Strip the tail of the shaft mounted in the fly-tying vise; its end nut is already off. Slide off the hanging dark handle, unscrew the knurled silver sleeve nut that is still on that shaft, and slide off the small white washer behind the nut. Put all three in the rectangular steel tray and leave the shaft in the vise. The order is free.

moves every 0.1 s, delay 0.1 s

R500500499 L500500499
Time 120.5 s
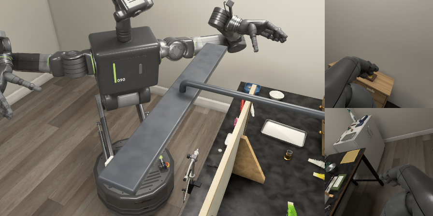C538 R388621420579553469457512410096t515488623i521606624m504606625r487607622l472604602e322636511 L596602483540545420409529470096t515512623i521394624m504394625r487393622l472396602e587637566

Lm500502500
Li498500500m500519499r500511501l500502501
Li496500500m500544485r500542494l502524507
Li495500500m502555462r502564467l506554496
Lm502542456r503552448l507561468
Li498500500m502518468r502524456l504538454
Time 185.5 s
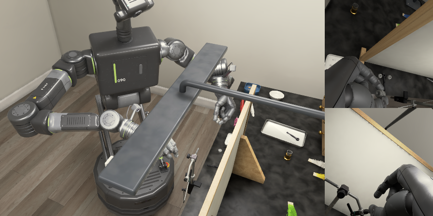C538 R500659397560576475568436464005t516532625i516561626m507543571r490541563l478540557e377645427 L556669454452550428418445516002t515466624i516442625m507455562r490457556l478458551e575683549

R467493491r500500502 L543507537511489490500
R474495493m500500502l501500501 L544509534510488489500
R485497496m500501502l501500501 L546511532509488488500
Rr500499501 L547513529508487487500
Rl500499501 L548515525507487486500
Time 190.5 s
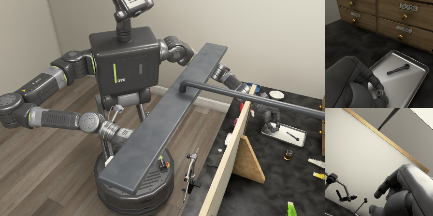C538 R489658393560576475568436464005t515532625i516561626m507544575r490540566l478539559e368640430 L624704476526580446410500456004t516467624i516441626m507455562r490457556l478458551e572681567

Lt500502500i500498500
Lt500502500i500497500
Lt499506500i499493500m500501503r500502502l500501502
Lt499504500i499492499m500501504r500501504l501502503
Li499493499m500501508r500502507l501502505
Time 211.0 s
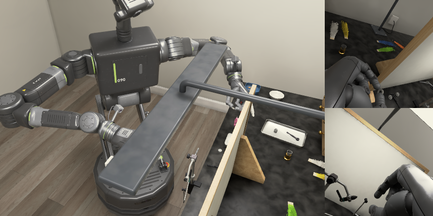C538 R490658394560576475568436464005t515532625i516561626m507544575r490540566l478539559e368640430 L574669468448548429416489554001t517465606i518443608m507455566r490458558l478459553e569657593

L549514517510488492500
L549516515510487492500e499507497
L549518511511486492500
L549519507511485493500
L549521502511485493500
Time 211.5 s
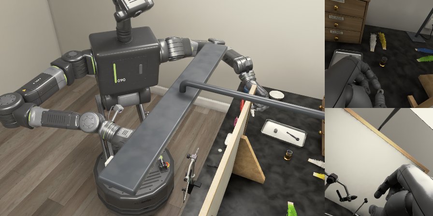C538 R490658394560576475568436464005t515532625i516561626m507544575r490540566l478539559e368640430 L601679475472566431405492531001t517465606i518443608m507455566r490458558l478459553e570658592

L548524499511486493500
L547526495511486493500
L544528492511486494500e524477471
L538528488511488495500e526469465
L532528486510490496500
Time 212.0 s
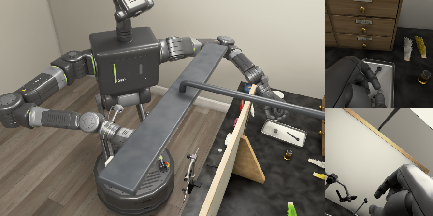C538 R490658394559576475568436464005t515532625i516561626m507544575r490540566l478539559e368640430 L625693473494580441400498507001t517465606i518443608m507455566r490458558l478459553e580649579

L522525487508493497500
L512521490505496498500
L504512494503498499500
hold
L499498500
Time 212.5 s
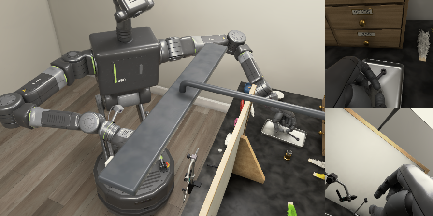C538 R490658393560577475568436464005t515532625i516561626m507544575r490540566l478539559e367640430 L632703468500585448400501500001t517465606i518443608m507455566r490458558l478459553e587639567

hold
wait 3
L497498500
L497498499
hold
hold
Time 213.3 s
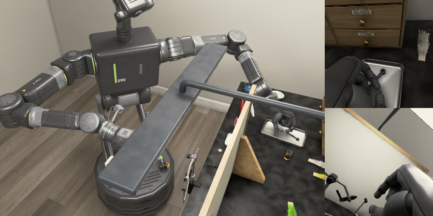C538 R490658394560576475568436464005t515532625i516561626m507544575r490540566l478539559e367640430 L631703468500585448400501500001t517465606i518443608m507455566r490458558l478459553e587639567

hold
hold
L498500500
L498502500
L499504499
L500504499
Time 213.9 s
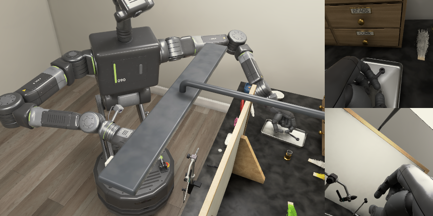C538 R490658394560576475568436464005t515532625i516561626m507544575r490540566l478539559e367640430 L631704468500585448400501500001t517465606i518443608m507455566r490458558l478459553e587639566

L499503499
L499503499
L499503499
L499503499
L499501500
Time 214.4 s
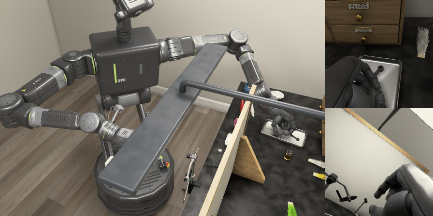C538 R490658394560576475568436464005t515532625i516561626m507544575r490540566l478539559e367640430 L631707467500585448400501500001t517465606i518443608m507455566r490458558l478459553e588637563

hold
hold
hold
Lt501498499
Lt500499499i500501499
Lt499500500i500499500
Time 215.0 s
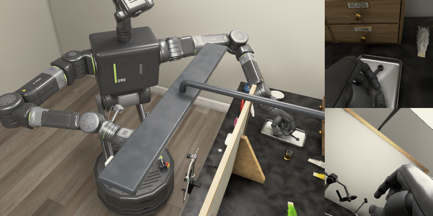C538 R490658394560576475568436464005t515532625i516561626m507544575r490540566l478539559e367640430 L631707467500585448400501500001t518465606i518443608m507455566r490458558l478459553e588637563

Lt500501500
Lt500502500i500498500
Lt500504500i499495500m500501503r500500502l500500502
Lt500503500m500501505r500502503l500500503
Lm500500506r500502504l501502505
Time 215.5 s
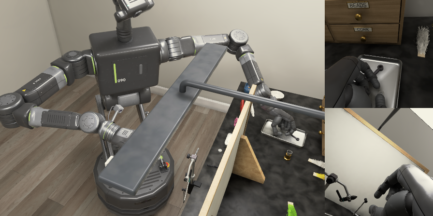C538 R490658393560576475568436464005t515532625i516561626m507544575r490540566l478539559e367640430 L631707467500585448400501500006t517468606i518438608m507456568r490458560l478459554e588637563

Lm500500505r500502504
Lm500500502l500500502
Lm500500502r500500502l500500502
Lr500500502
hold
L499493502
L499486504r500499501
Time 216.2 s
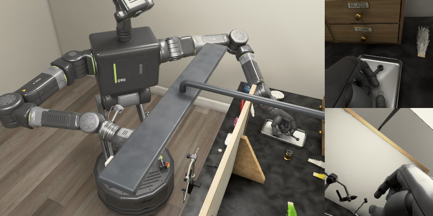C538 R490658393560576475568436464005t515532625i516561626m507544575r490540566l478539559e367640430 L631707467500585448400501500007t517469606i518437608m507456574r490460566l479461559e587637564

L498476507
L497468510
L491461512
L483459514
L474461515
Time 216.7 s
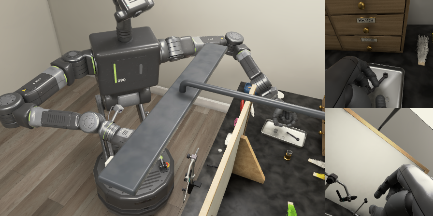C538 R490658394560576475568436464005t515532625i516561626m507544575r490540566l478539559e367640430 L629693471500585448400501500007t517469606i518437608m507456574r490460566l479460559e583646574

L469465515e489515519
L469473513
L471479510
L479487506
L490493503
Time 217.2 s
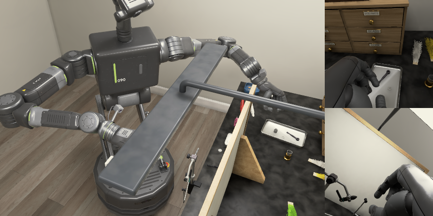C538 R489658394560576475568436464005t515532625i516561626m507544575r490540566l478539559e368640430 L615679478501585448400501500007t517469606i518437608m507456574r490460566l479460559e579652581

L497498501
hold
hold
hold
hold
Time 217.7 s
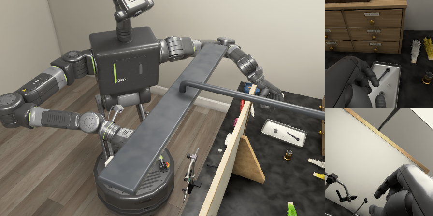C538 R490658394560576475568436464005t515532625i516561626m507544575r490540566l478539559e368640430 L614678478500585448400501500007t517469606i518437608m507456574r490460566l479460559e579652581

hold
hold
hold
hold
